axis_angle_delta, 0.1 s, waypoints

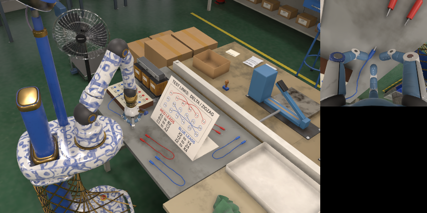R 320 187 34, 0 0 -100, -93 -36 0, 28, tips 0 -22 133, 19 11 132, -19 11 133. Base. Camera 47 -1172 1359, 23 72 -65, 95 -30 1

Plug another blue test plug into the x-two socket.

position: 0.1 0.1 -0.4; rotation: 0.01 -0.80 -0.60 0.5; gripper: 2.8; thumb: 0.0 0.0 0.0; index: 0.0 0.0 0.0; middle: -0.1 0.0 0.0
base: 0.0 0.0 0.0
